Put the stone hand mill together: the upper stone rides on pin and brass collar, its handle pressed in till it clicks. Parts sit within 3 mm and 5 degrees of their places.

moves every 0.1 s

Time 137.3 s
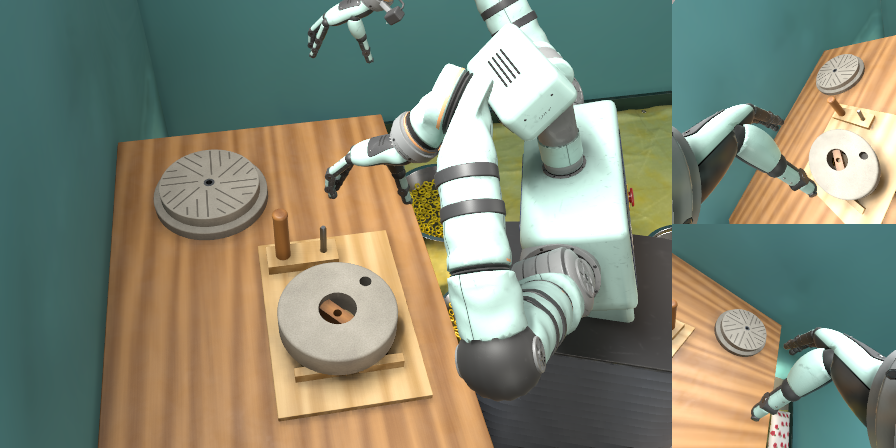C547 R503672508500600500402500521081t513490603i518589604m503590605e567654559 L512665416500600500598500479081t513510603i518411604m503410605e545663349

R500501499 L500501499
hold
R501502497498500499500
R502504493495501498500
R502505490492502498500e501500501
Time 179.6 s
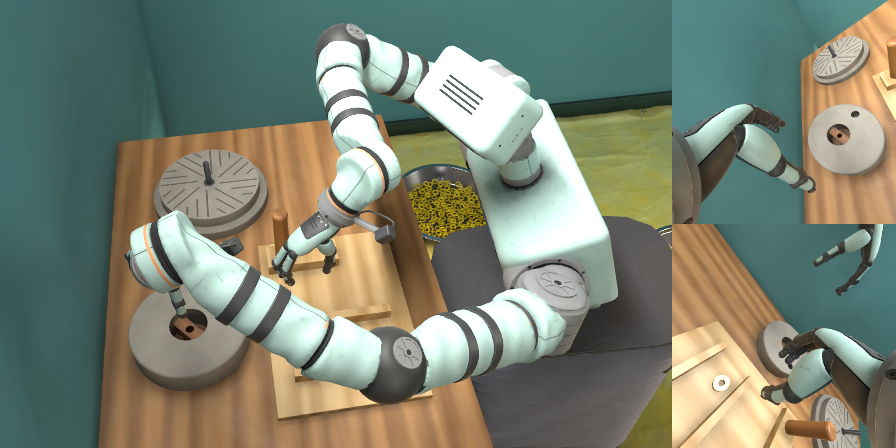C547 R491711414500600501405500469046t513510605i518569605m503569605e503665498 L441688392500600500567500425080t513507604i518414605m503415605e516680358

R515537479
R509539489
R504531496
R502520500
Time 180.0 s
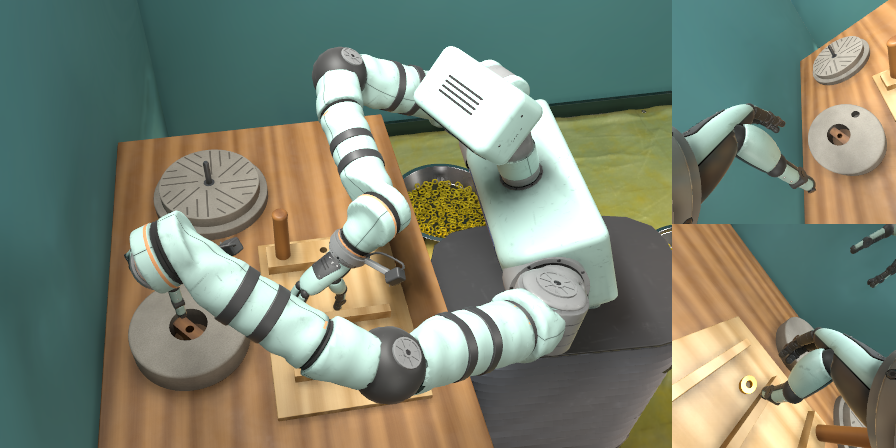C547 R494726409500600500405500469046t513510605i518569605m503569605e502670490 L441688392500600500567500425080t513507604i518414605m503415605e516680358

R501511501500500500500
R501505501
hold
hold
hold
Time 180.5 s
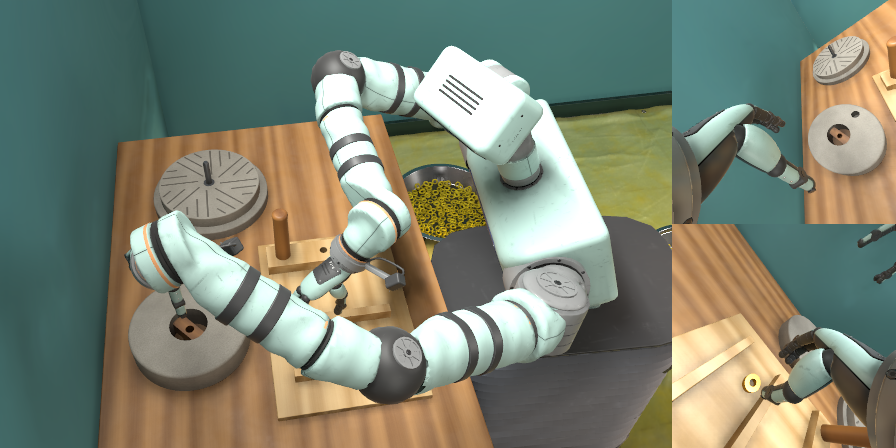C547 R494728409500600500405500469046t513510605i518569605m503569605e502672490 L441688392500600500567500425080t513507604i518414605m503415605e516680358

R501509501t500502500i500499500
R501519501t500507500i500496500m500498500
R500525502t500502500i500499500m500499500e493516496
R501528502t500505500i500497500m500498500 Le502498498
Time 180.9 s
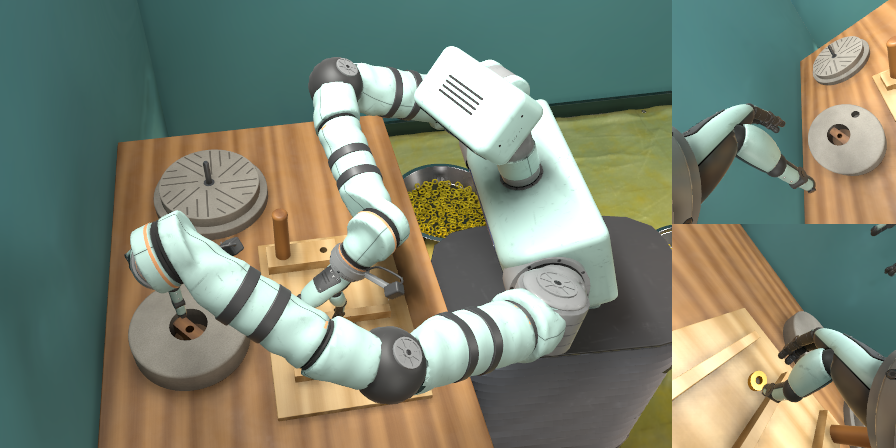C547 R494735410500600500405500469040t513514605i518566605m503568605e500676489 L441688392500600500567500425080t513507604i518414605m503415605e516680358

R501525501t500499500i500499500
R501520501i500499500
R501518501t500498500m500499500
R501515501499500500500i500501500
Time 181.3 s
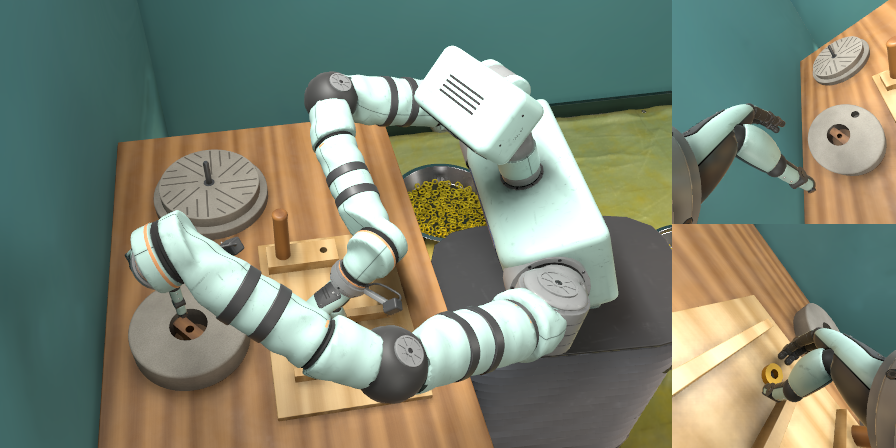C547 R494744410500600500405500469040t513513605i518566605m503567605e498681487 L441688392500600500567500426080t513507604i518414605m503415605e516679358

R501509501
hold
R501501501
Rt500505500i500495500m500495500
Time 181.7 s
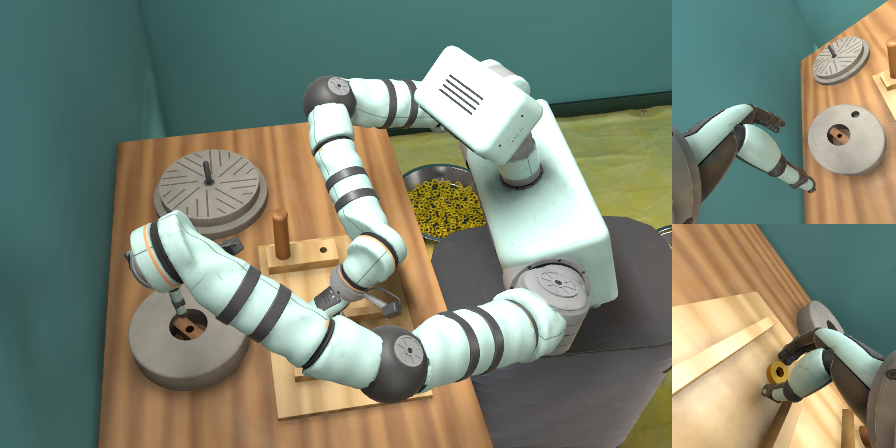C547 R494746410500600500405500469040t513513605i518566605m503566605e498683487 L441688392500600500567500425080t513507604i518414605m503415605e516679358

hold
Ri500495500
Rt500505500i500495500m500495500
Rt500505500i500495500m500495500
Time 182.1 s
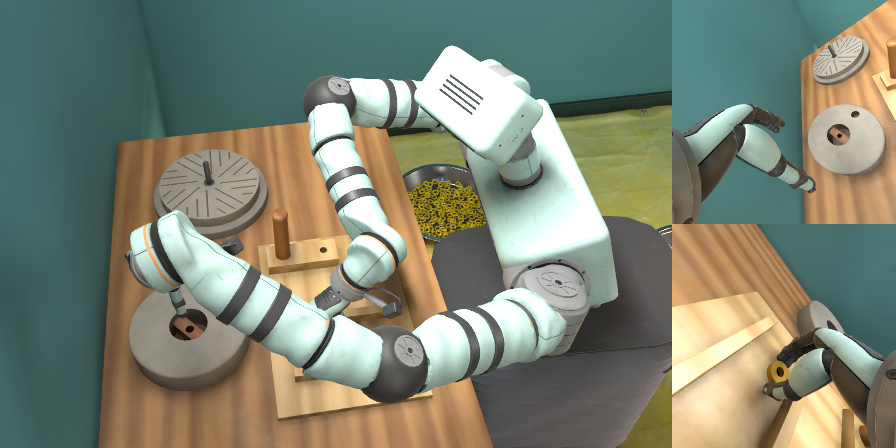C547 R494746410500600500405500469033t512515605i518561605m503561605e498683487 L441688392500600500567500425080t513507604i518414605m503415605e516679358

Rt500505500i500495500m500495500
Rt500506500i500495500m500495500
Rt500507499i500495500m500495500
Rt500508499i500495500m500495500
